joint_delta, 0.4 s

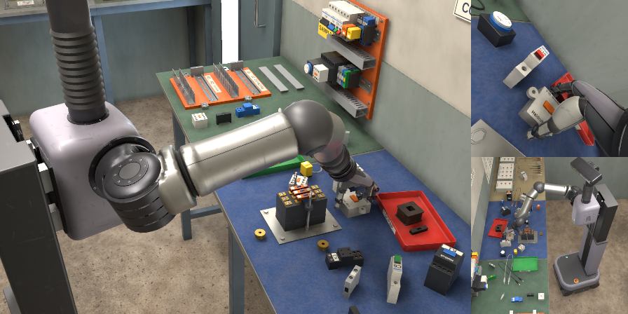R joints 109 18 34 81 71 38 -85, 622 -115 21, 0 0 -100, 97 -25 0, 76, tips 12 -5 105, 20 84 106, 6 83 105, -8 34 56. Torso joints 802. Base. Camera -148 -757 792, 46 70 -55, 83 -55 0

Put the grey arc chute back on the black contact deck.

R500500500500500500500484t500508500i500492500m500491500r500500500 B500500500
